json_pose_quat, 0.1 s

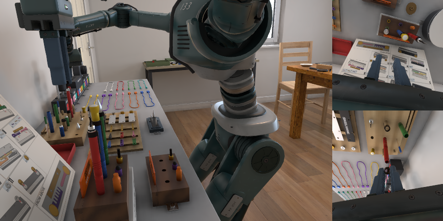R 557 -201 189, 18 -39 -90, 90 44 -1, 13. L 381 356 291, 1 -1 -100, -9 100 -1, 27. Base. Camera 232 785 354, -6 -95 -30, -100 7 -5
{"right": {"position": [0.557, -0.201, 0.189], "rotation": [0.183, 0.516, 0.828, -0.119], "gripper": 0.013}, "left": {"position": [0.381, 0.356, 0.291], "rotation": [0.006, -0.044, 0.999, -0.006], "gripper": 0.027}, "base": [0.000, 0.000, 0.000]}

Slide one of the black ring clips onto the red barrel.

{"right": {"position": [0.557, -0.201, 0.170], "rotation": [0.186, 0.507, 0.833, -0.119], "gripper": 0.000}}
